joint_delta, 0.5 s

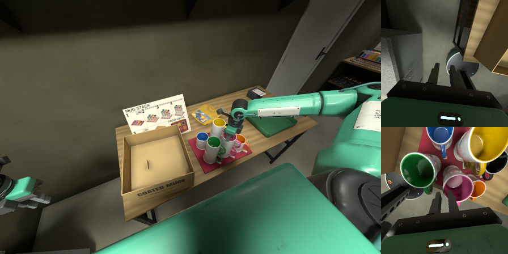R joints 98 74 -122 120 -101 68 11, 447 -390 229, 1 0 -100, 60 -80 1, 17. L joints -48 99 36 128 87 -77 45, 407 404 311, 0 0 -100, 1 -100 0, 26. Torso joints 810. Base. Head -22 48. Camera 127 -29 799, 62 -25 -74, -37 -93 0

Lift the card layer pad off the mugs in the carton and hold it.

R518511517510520530492500 B500500500
